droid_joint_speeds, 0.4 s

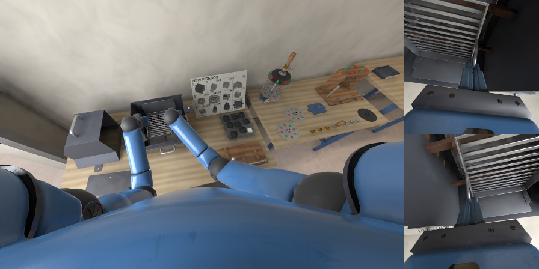R joints -40 26 78 -20 -69 32, 613 138 223, 63 11 -77, -17 99 0, 6. L joints 13 4 109 2 -73 -3, 582 321 222, 63 11 -77, -17 99 0, 6. Torso joints 718. Base. Camera 96 -3 905, 48 -3 -88, -6 -100 0

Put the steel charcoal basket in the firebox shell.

[0.00, -0.02, -0.12, -0.02, 0.13, 0.06, 1.00, 0.00, -0.04, -0.11, 0.00, 0.15, -0.01, 1.00, 0.000, 0.000, 0.000, 0.000]
